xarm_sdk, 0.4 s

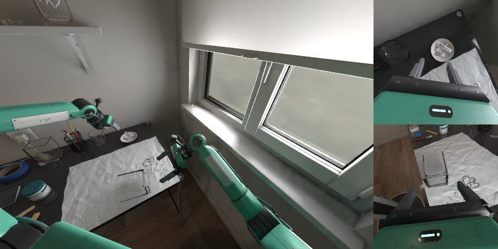R 436 223 105, -44 71 -55, 85 53 0, 110. L 583 592 153, 46 8 -88, 16 -99 0, 60. Camera 139 25 604, 78 20 -60, 25 -97 0
right.set_servo_cartesian([436.0, 222.7, 104.9, -179.8, -56.6, 121.6])
right.set_gripper_position(850)
left.set_servo_cartesian([583.1, 592.2, 153.5, 180.0, -28.1, 9.4])
left.set_gripper_position(460)

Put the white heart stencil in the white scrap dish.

finish()
